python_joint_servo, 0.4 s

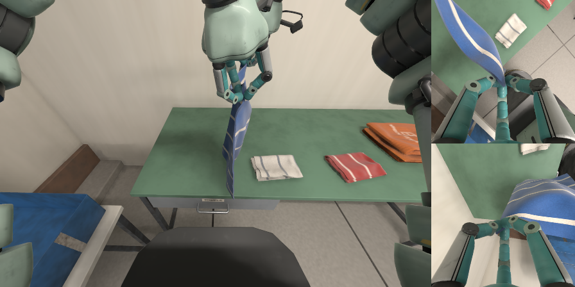R joints 124 16 -92 53 -108 116 39, 614 -93 1263, 28 21 -94, -79 61 -10, 0, tips 0 -8 143, 8 -2 143, -2 4 142. L joints 129 14 -77 98 -99 107 -47, 394 -53 1252, 26 -27 -93, -27 -94 19, 0, tips 0 11 144, 5 -4 143, -4 -5 141. Torso joints 334. Base. Head 0 42. Camera 110 0 1375, 74 0 -67, 0 -100 0
right.servo_j([2.165, 0.273, -1.604, 0.923, -1.879, 2.027, 0.688])
right.gripper.move(0.000)
right.move_thumb(0.000, -0.008, 0.143)
right.move_index(0.008, -0.002, 0.143)
right.move_middle(-0.002, 0.004, 0.142)
left.servo_j([2.245, 0.246, -1.348, 1.712, -1.730, 1.871, -0.816])
left.gripper.move(0.000)
left.move_thumb(0.000, 0.011, 0.144)
left.move_index(0.005, -0.004, 0.143)
left.move_middle(-0.004, -0.005, 0.141)
torso.move(0.334)
base.move(0.000, 0.000, 0.000)
head.move(0.001, 0.733)

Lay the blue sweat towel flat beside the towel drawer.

right.servo_j([2.138, 0.213, -1.611, 0.844, -1.879, 2.009, 0.658])
right.gripper.move(0.033)
right.move_thumb(0.000, 0.017, 0.126)
right.move_index(-0.025, -0.014, 0.113)
right.move_middle(0.024, -0.014, 0.114)
left.servo_j([2.200, 0.208, -1.328, 1.723, -1.745, 1.843, -0.546])
left.gripper.move(0.028)
left.move_thumb(0.000, -0.014, 0.126)
left.move_index(-0.023, 0.013, 0.115)
left.move_middle(0.022, 0.012, 0.116)
